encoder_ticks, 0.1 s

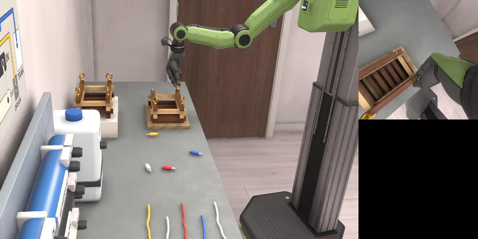R joints 41 4 61 -102 75, 604 -177 124, -13 55 -83, 18 -81 -56, 4, tips 16 36 126, 20 54 126, 1 55 125, -10 40 66. Torso joints 871. Base. Camera 1124 1483 784, -28 -86 -43, -96 29 5
2511,2091,2742,892,2898,4,16,36,126,20,54,126,1,55,125,-10,40,66,871,0,0,2048

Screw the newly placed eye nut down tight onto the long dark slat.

2510,2089,2742,891,2901,0,16,68,112,20,47,124,4,43,118,-10,40,66,871,0,0,2048
